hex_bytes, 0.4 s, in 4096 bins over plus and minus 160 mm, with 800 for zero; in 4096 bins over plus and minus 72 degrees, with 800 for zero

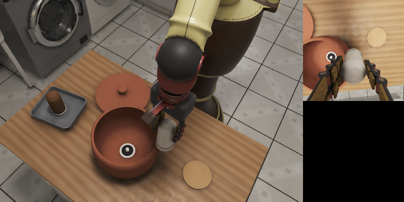R 66 611 318, 1 100 0, 78 -1 -62, 48. Camera 864, 3 83 56, 100 -4 0

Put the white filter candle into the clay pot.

65D3DD8508048038AEB46
